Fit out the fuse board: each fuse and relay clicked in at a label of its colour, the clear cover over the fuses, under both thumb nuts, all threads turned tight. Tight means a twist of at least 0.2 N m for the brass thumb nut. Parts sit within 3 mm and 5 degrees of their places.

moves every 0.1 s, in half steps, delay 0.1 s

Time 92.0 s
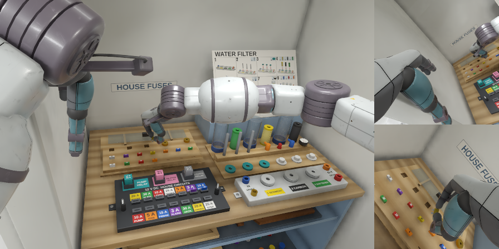C532 R475640450510599514439495579004t524540634i527573636m509554584e600572409 L449558347481596519534525409119t522514652i530370654m506370654e419580233

R476504520525484474500i500496498m500500497
R480504519527484475500t500505498i500495498m500500497
R481504515527482475500
R482506512528482477500
R484506512526484480500t501503499i501496498
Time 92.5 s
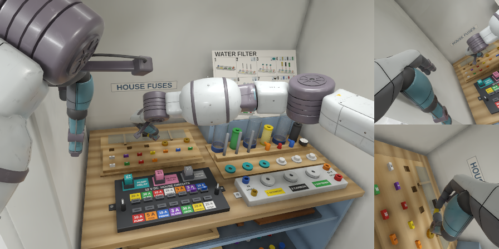C532 R470640456528588537427495568004t524540633i527573636m509555580e586568404 L449558346481596519534525409119t522514652i530370654m506370654e419580233

R488510509525486482500i501497498m500500502
R489508507525486484500m500500503e473494488
R491508504524486486500i500497499m500500504e479494490
R494508501522488487500t500503499e484496491
R498512500518490488500
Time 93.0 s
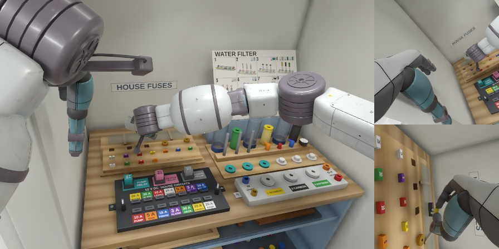C532 R467641460535572559418493557004t525539633i527573635m509555583e579567401 L449558347481596519534525409119t522514652i530370654m506370654e419580233

R498510500516490490500
R498514500m500499501
R500524498
R500532500
R500536500
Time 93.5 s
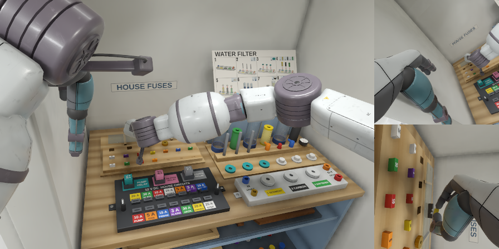C532 R467644460536563569414494551004t524539634i527573636m509554585e577568400 L449558346481596519534525409119t522514652i530370654m506370654e419580233

R500530500
R500524500e493508496
R500512500e495500497
hold
hold
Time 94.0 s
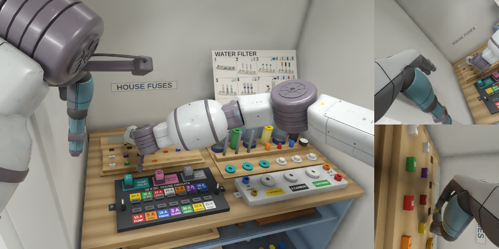C532 R467651460536563569414494551004t524539634i527573636m509554585e575572399 L449558347481596519534525409119t522514652i530370654m506370654e419580233

hold
hold
R500504500498500500500
R500508500
R500510500498500500500
R500510500
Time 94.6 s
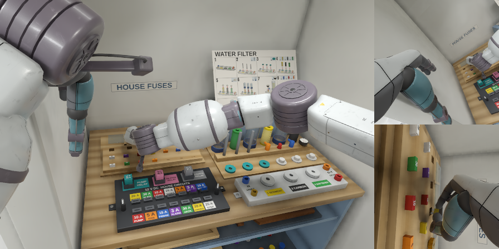C532 R467652460536564568414494551004t524539634i527573636m509554585e576573399 L449558346481596519534525409119t522514652i530370654m506370654e419580233

R500508500
R500508500
R500506500
R500506500
hold
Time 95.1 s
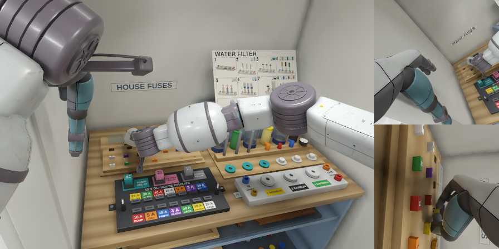C532 R467654460536564568414494551004t524539634i527573636m509554585e575574398 L449558347481596519534525409119t522514652i530370654m506370654e419580233

hold
R500502500
hold
hold
hold
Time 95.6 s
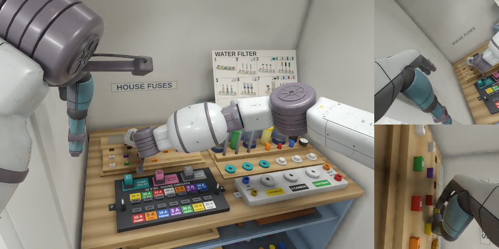C532 R467654460536564568414494551004t524539633i527573636m509554585e575574398 L449558346481596519534525409119t522514652i530370654m506370654e419580233

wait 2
Ri501496498
Rt501504499m500501499
Rm500501498
Rt501505498i501495497m500501497
Rt500502499i500498499m500500499
Rt500500499i499500500m500499502
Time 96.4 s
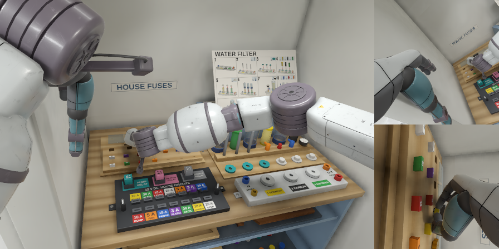C532 R467654460536564568414494551004t524539634i527573636m509555583e575574398 L449558346481596519534525409119t522514652i530370654m506370654e419580233

Rt500499500i500501500
Rt500499500
Rt500498500i500502500
Ri500503500
Rt500494500i499507500
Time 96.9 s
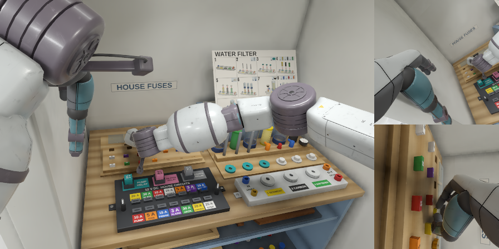C532 R467654460536564568414494551005t524539633i527574635m509554585e575574398 L449558346481596519534525409119t522514652i530370654m506370654e419580233

Rt501493501i499510500m500500504
Rt501493500i499508500m500500506
Ri500502500m500500506
Rm500500504
Ri500498500
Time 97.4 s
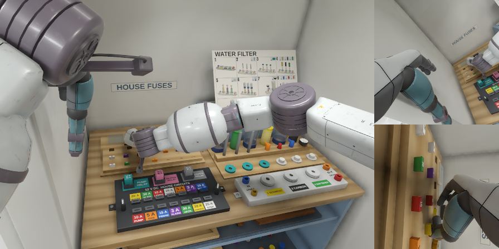C532 R467655460536564568414494551017t524531633i526583635m509554590e575574398 L449558346481596519534525409119t522514652i530370654m506370654e419580233

Rt501500500m500500502
Rt501501500
R500498500
R500490500t501501501
R500482502t501501501
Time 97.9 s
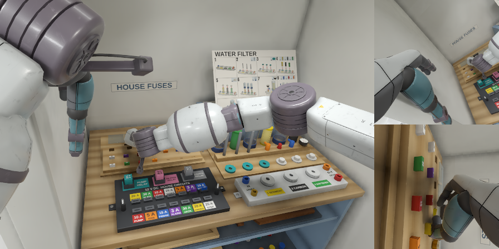C532 R467654460536564568414494551015t524532633i526581635m509554593e575574398 L449558347481596519534525409119t522514652i530370654m506370654e419580233

R500474502t500502501
R500474500t499503500
R498478499
R498488500
R500496500
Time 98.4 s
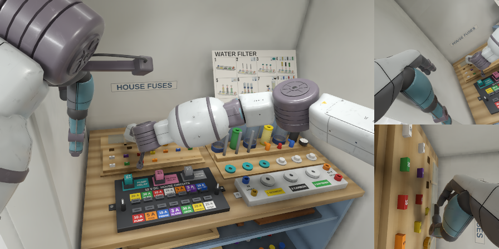C532 R467649460535564568414494551013t524535633i526581635m509554593e576572399 L449558346481596519534525409119t522514652i530370654m506370654e419580233

hold
R500500500
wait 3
R500500500
hold
R500498500
hold
hold
